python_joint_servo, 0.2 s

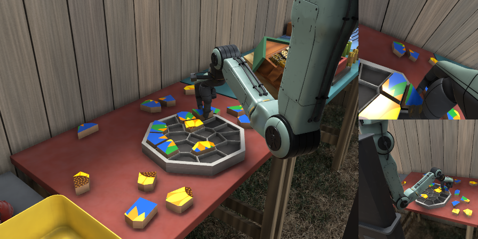R joints 32 -1 112 -3 -73 5, 498 -248 66, 0 0 -100, 80 -59 0, 18, tips 20 29 149, 20 78 150, 8 54 76, -14 52 67. Torso joints 756. Base. Camera -101 667 606, 54 -70 -47, -79 -61 0
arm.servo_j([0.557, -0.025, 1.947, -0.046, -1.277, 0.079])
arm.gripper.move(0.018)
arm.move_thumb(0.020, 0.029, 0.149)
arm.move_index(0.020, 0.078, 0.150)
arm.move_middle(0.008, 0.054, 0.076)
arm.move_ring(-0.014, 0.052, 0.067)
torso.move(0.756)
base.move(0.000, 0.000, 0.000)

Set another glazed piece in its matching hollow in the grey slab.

arm.servo_j([0.557, -0.029, 1.933, -0.046, -1.258, 0.080])
arm.gripper.move(0.003)
arm.move_thumb(0.022, 0.046, 0.145)
arm.move_index(0.023, 0.061, 0.145)
arm.move_middle(0.008, 0.053, 0.077)
